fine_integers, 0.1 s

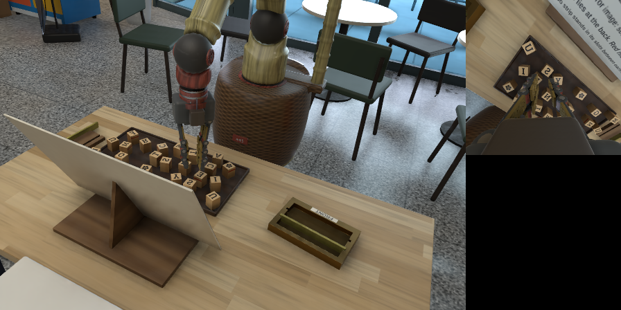R 606 34 98, 0 1 -100, 67 -75 -1, 24. Base. Camera 1265 405 668, -75 -30 -59, -42 90 7
60630,3383,9825,-29267,-11162,-120,2400,0,0,0

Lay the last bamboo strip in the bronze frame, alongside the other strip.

60315,-3581,9973,-30016,-9249,-42,2400,1,2,-1
